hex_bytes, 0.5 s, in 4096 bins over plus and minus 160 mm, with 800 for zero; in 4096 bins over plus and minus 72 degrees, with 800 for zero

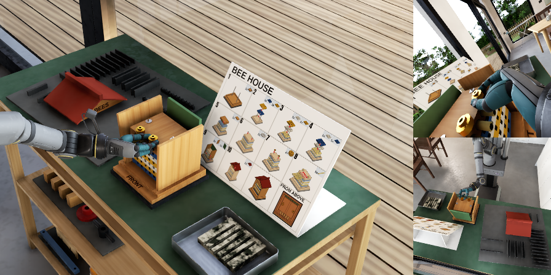R -135 969 1267, 76 14 64, 64 0 -76, 11, tips 13 22 104, 13 55 105, 6 36 62. Base. Camera 1131, 0 60 80, 100 -1 0

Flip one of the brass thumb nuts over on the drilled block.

800800800800800800FFF80C8667D580D7997D48018027B6800800800
